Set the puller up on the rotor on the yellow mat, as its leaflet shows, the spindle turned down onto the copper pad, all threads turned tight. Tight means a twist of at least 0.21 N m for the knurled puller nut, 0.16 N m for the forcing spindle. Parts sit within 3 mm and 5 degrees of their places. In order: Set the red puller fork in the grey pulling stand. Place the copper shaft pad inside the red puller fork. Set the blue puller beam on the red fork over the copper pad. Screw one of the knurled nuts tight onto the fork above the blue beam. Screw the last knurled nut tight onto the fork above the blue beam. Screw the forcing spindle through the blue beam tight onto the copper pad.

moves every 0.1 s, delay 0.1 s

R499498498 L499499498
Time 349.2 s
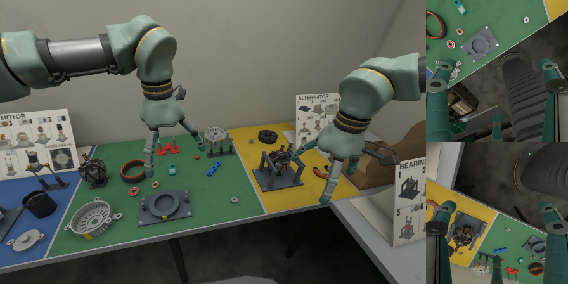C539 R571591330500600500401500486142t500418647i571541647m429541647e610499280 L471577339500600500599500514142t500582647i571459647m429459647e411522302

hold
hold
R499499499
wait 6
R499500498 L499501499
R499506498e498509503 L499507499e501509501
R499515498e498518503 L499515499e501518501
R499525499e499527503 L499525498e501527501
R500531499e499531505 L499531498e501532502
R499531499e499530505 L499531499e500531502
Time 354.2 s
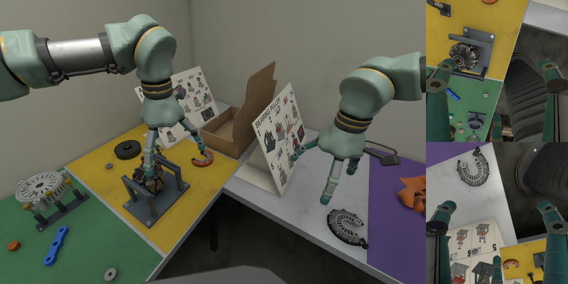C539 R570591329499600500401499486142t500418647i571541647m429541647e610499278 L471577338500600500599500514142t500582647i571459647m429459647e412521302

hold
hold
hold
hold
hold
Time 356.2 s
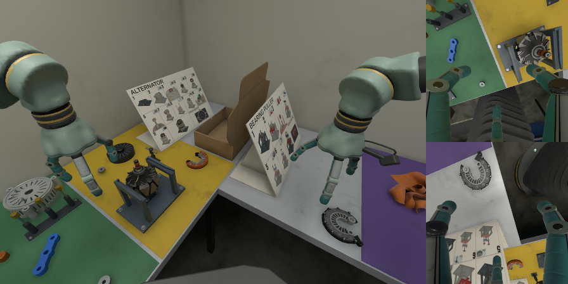C539 R571591330500600500401500486142t500418647i571541647m429541647e610499280 L421585323501600500526499597110t500566648i553469648m447469648e369534271

L435509478499440501500
L436509478500439500500
L436509478500439500500
L437509478500439501500
L437509478500439501500
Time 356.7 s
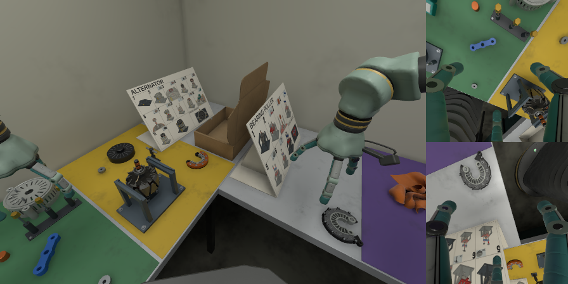C539 R571591330500600500401500486142t500418647i571541647m429541647e610499280 L393589314501600500440501580124t500570647i561465647m439465647e358542251

L437509478500438501500
L436509478500438500500
L436509478500439500500
L436509478500440500500
L436510477499442501500
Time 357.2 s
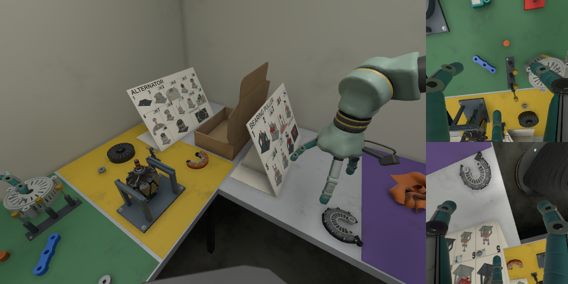C539 R571591330500600500401500486142t500418647i571541647m429541647e610500280 L365594305501600500400501501124t500570647i561465646m439465646e354549236

L436510477499443501500
L437510478499446501500
L437511478500448501500
L437511478500451501500
L437512478500454501500
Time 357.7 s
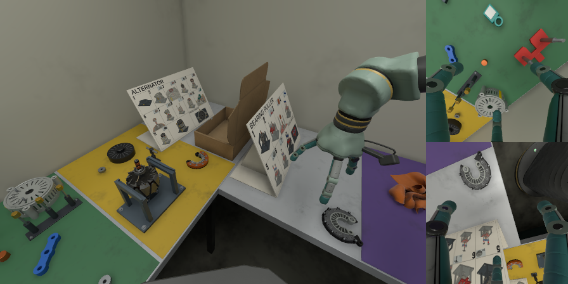C539 R571591330500600500401500486142t500418647i571541647m429541647e610500280 L337599296501600500432500427124t500570647i561465646m439465646e353552229

L437512478500458501500
L441513479500463501500
L446513481500469501500
L458513485500477501500
L470512490500485501500
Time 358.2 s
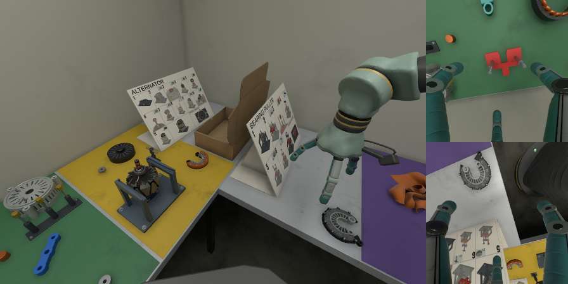C539 R571591330500600500401500486142t500418647i571541647m429541647e610500281 L312605288501600500483500401124t500570647i561465646m439465646e353553233

L485508495500492501500
hold
hold
hold
hold
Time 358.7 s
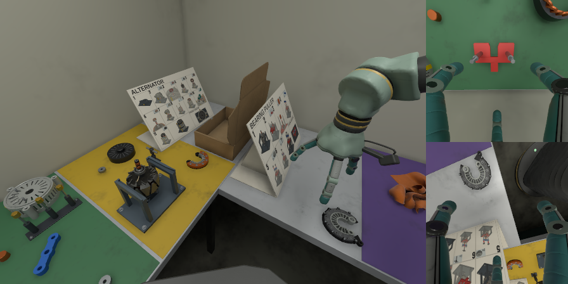C539 R571591330500600500401500486142t500418647i571541647m429541647e610500280 L306608286501600500493500400124t500570647i561465646m439465646e354554235

L501498499
L502501499
L506513501
L509528502
L509537502
L505537500e499508499
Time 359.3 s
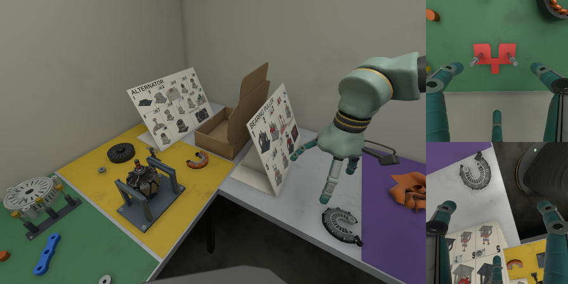C539 R571591330500600500401500486142t500418647i571541647m429541647e610500281 L307614287500600499493499400124t500570647i561465646m439465646e353556234

L503529500
L501521499
L501511499
L501504498501500501500
hold
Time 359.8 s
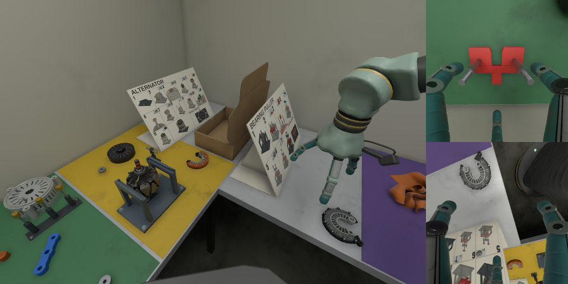C539 R571591330500600500401500486142t500418647i571541647m429541647e610500280 L308626287500600499493499400124t500570647i561465646m439465646e354558234

hold
hold
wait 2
L502497500
hold
L503496499
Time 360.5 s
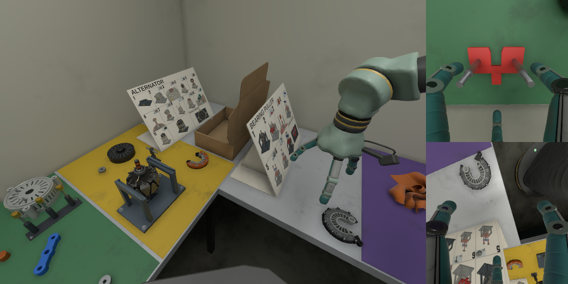C539 R571591330500600500401500486142t500418647i571541647m429541647e610500281 L308625287500600500493500400124t500570647i561465646m439465646e353558233

L502497499
hold
hold
hold
Lt500492500i494503500m506503500
Lt500487500i489506500m511506500
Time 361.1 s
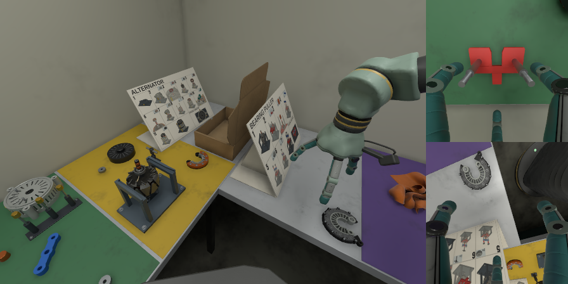C539 R571591330500600500401500486142t500418647i571541647m429541647e610500281 L308625287500600500493500400121t500568647i559466646m441466646e353558233

Li489506500m511506500
Lt500494500i489506500m511506500
Lt500508500i501500500m511506500
Lt500508500i501500500m511506500
Lt500504500i499501500m506504500
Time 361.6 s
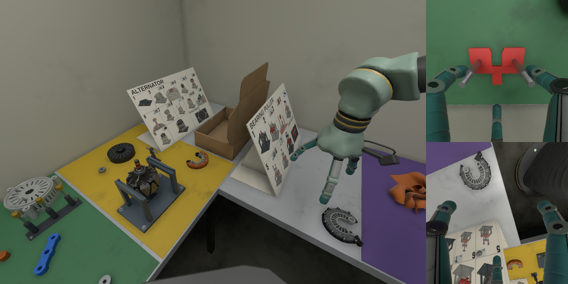C539 R571591330500600500401500486142t500418647i571541647m429541647e610500281 L308625287500600500493500400102t500566647i553469646m458476646e353558233

Lt500491500i490506500m505503499
Lt500483500i481511500m511506498
Lt500481500i476514499m516509497
hold
Lt500478498i477520496m512507497
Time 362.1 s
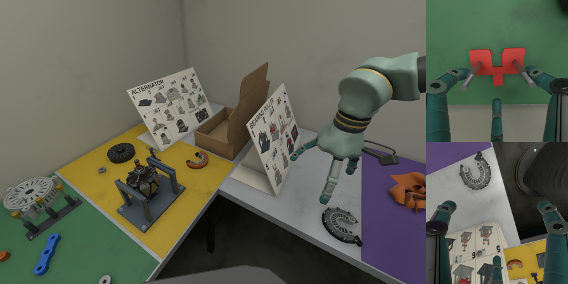C539 R571591330500600500401500486142t500418647i571541647m429541647e610500281 L308625287500600500493500400081t500560647i546467647m474485644e353558233

Li480522496m507504498
Li481524496
Li482525496m501501500
hold
Li483526496
hold
Li484527496
L501497499
L501491499
L501482499
L502467499500502500500i484528496
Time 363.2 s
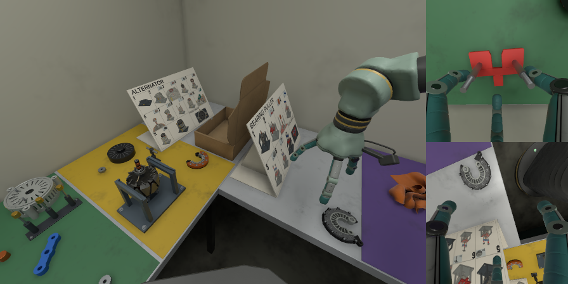C539 R571591330500600500401500486142t500418647i571541647m429541647e611500280 L308625287500600500493500400076t500559646i545467647m480489642e354558233

L503453499500504500500
L503441499500508500500
L504438499500510500500
L504437500499512499500
L504439500499513499500
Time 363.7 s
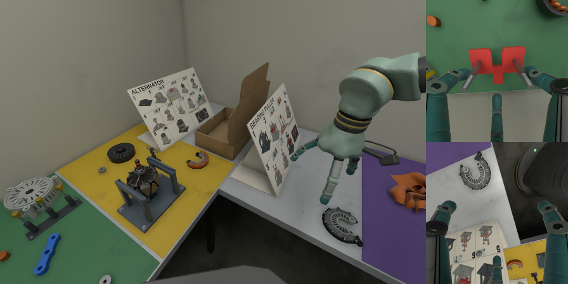C539 R571591330500600500401500486142t500418647i571541647m429541647e611500280 L308605287499600501484501401076t500559646i547468647m480489642e354552232

L505439501499514500500t499479499i484527496
L506440500499515500500
L508440501499516500500e507467516
L509440501499517500500e509460517
L510439502500518500500e512455516
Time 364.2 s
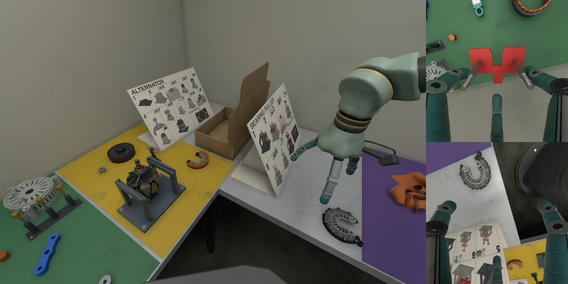C539 R571591330500600500401500486142t500418647i571541647m429541647e611500280 L310581287500600500463500407077t500559646i548469647m480489642e356541237

L512439501500518500500e514455516
L514439502500518500500e516457518
L518441503499519500500e518459519
L523444504499520500500e518461516
L529448506499521500500e518464512
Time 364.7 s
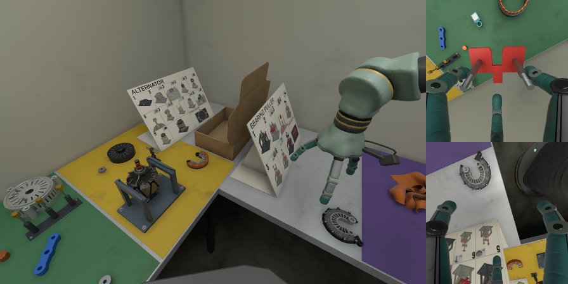C539 R571591330500600500401500486142t500418647i571541647m429541647e611500280 L315557289500600501439501420077t500559646i548469647m480489642e361523242

L538458508499521500500e513473501
L546469511499521500500e508482494
L553482513499521500500e503492488
L555490514500522500500e501495489
L556495514500522499500e501497492
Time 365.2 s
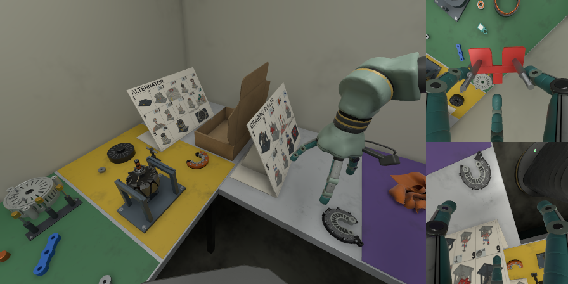C539 R571591330500600500401500486142t500418647i571541647m429541647e610500280 L332543294499600500418500443077t500559646i548469647m480489642e363516238

L556496514499523499500
L557495514499523499500
L558495514499524500500
L557495515500523500500
L557495514500523500500
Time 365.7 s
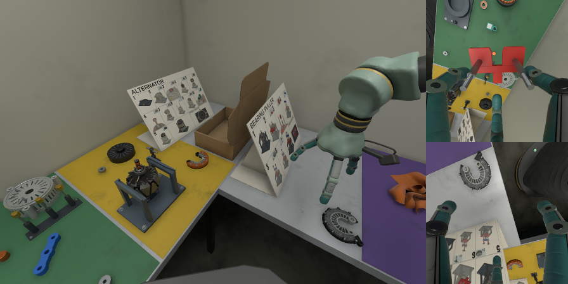C539 R571591330500600500401500486142t500418647i571541647m429541647e610499280 L355543300499600500403499474077t500559646i548469647m480489642e364516238

L556495515500524499500
L556495514499524499500
L556495515499524499500
L557495514500524500500
L557495514500524500500e512491526
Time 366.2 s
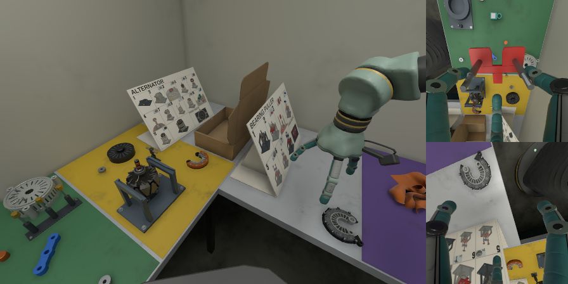C539 R571591330500600500401500486142t500418647i571541647m429541647e610499280 L379542307500600500400500509077t500559646i549469647m480489642e366514246

L556495514500524500500e514490527
L556495514500523500500e517489529
L556495514500523500500e519490531
L556495514500523500500e521490532
L555495515500523500500e523490534
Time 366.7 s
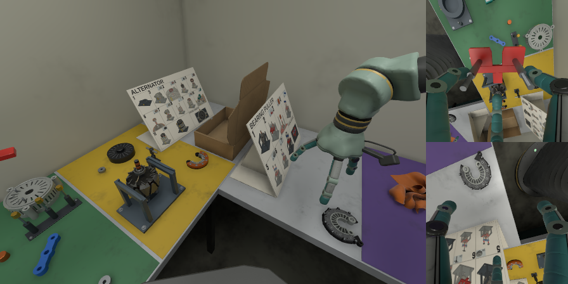C539 R571591330500600500401500486142t500418647i571541647m429541647e610499280 L402542313500600500410500543077t500559646i549469647m480489642e373510257

L555496514500523500500e525490534
L555496514500523500500e527491535
L555496514500522500500e530491534
L555495514500521500500e532491534
L555495514500521500500e535491534
